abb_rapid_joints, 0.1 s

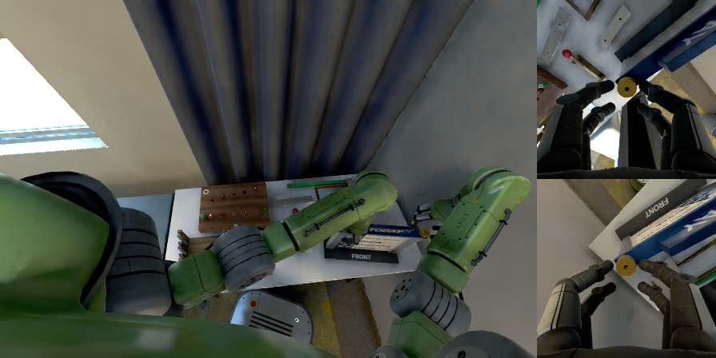R joints 24 -7 65 51 126 140 29, 484 -382 231, 0 0 -100, 30 96 0, 33, tips 18 -25 146, 18 25 147, -18 24 147, -18 -24 147. L joints -46 -11 85 27 44 -125 154, 393 -125 232, 0 0 -100, -43 -90 0, 33, tips 19 24 147, 18 -25 147, -18 -24 147, -18 24 147. Torso joints 837. Base. Camera 100 19 890, 52 17 -84, 31 -95 0
T_ROB_R: MoveAbsJ [24.4,-7.2,65.5,51.0,125.9,140.1,28.7], vmax, fine, tool0;
T_ROB_R: g_MoveTo 33.3;
T_ROB_R: Set_thumb [18.3,-24.7,146.4];
T_ROB_R: Set_index [18.4,24.6,146.6];
T_ROB_R: Set_middle [-18.4,24.1,146.7];
T_ROB_R: Set_ring [-18.4,-24.1,146.8];
T_ROB_L: MoveAbsJ [-45.9,-10.8,84.5,26.6,43.8,-124.7,153.8], vmax, fine, tool0;
T_ROB_L: g_MoveTo 32.6;
T_ROB_L: Set_thumb [18.9,23.9,147.0];
T_ROB_L: Set_index [18.4,-24.6,146.6];
T_ROB_L: Set_middle [-18.4,-24.0,147.0];
T_ROB_L: Set_ring [-18.4,24.1,146.9];
Set_torso [836.6];
Set_base [0.0,0.0,0.0];

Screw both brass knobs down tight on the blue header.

T_ROB_R: MoveAbsJ [24.4,-7.2,65.4,51.0,125.9,140.1,28.7], vmax, fine, tool0;
T_ROB_R: g_MoveTo 30.5;
T_ROB_R: Set_thumb [18.3,-22.7,146.4];
T_ROB_R: Set_index [18.4,21.6,146.6];
T_ROB_R: Set_middle [-18.4,21.1,146.7];
T_ROB_R: Set_ring [-18.4,-21.1,146.8];
T_ROB_L: MoveAbsJ [-45.9,-10.8,84.5,26.6,43.8,-124.6,153.8], vmax, fine, tool0;
T_ROB_L: g_MoveTo 28.6;
T_ROB_L: Set_thumb [18.9,20.0,147.0];
T_ROB_L: Set_index [18.4,-21.6,146.6];
T_ROB_L: Set_middle [-18.4,-20.0,147.0];
T_ROB_L: Set_ring [-18.4,20.1,146.9];
